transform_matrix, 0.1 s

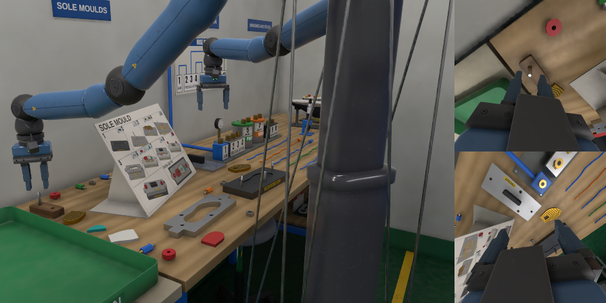R 673 51 246, 0 0 -100, -2 -100 0, 94. L 412 669 86, 0 -1 -100, -2 -100 1, 34. Base. Camera -754 507 477, 91 -33 -27, -34 -94 1
right matrix: 1.000 -0.018 -0.001 0.673 -0.018 -1.000 -0.001 0.051 -0.001 0.001 -1.000 0.246; gripper: 0.094
left matrix: 1.000 -0.020 -0.001 0.412 -0.020 -1.000 -0.006 0.669 -0.001 0.006 -1.000 0.086; gripper: 0.034
base: 0.000 0.000 0.000

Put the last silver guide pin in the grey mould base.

left matrix: 1.000 -0.020 -0.001 0.412 -0.020 -1.000 -0.005 0.668 -0.001 0.005 -1.000 0.083
